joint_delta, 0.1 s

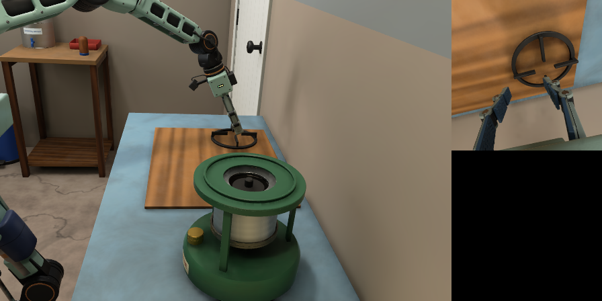R joints -44 70 -21 52 6 40 36, 694 383 91, 42 0 -91, 0 100 0, 73. Torso joints 396. Base. Camera 497 -784 568, 13 89 -44, 99 -11 7

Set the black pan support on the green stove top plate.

R501498502504501496498500 B500500500
